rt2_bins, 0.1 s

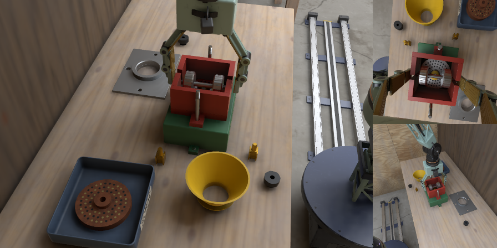R 639 275 946, 0 0 -100, 100 0 0, 150. Camera 543 1009 1555, 13 -69 -72, -98 -19 1

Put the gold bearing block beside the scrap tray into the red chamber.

0 127 128 136 128 128 128 38
